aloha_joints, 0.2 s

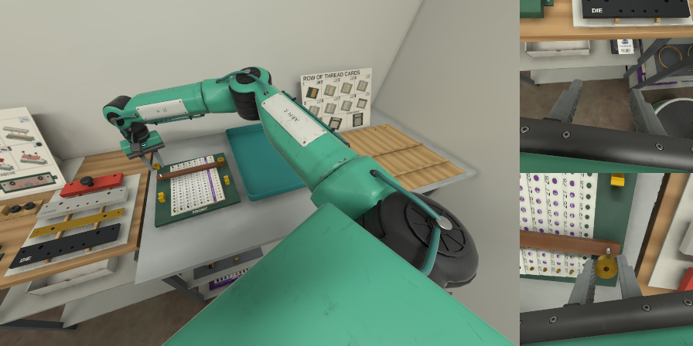R joints 99 12 -107 64 -75 80 -128, 714 -45 898, -1 0 -100, 3 100 0, 27. L joints 64 101 -69 126 -81 45 -13, 467 433 932, 50 -35 -79, -57 -82 0, 60. Torso joints 552. Base. Head -39 46. Camera 117 -49 1343, 53 -44 -72, -63 -77 0
[1.111, 1.769, -1.213, 2.202, -1.420, 0.791, -0.221, 0.55, 1.726, 0.208, -1.871, 1.125, -1.312, 1.399, -2.240, 0.24, 0.552, 0.000, 0.000, 0.000, -0.686, 0.809]

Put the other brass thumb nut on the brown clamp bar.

[1.111, 1.768, -1.212, 2.202, -1.420, 0.791, -0.221, 0.55, 1.716, 0.203, -1.874, 1.120, -1.317, 1.391, -2.240, 0.15, 0.552, 0.000, 0.000, 0.000, -0.686, 0.809]
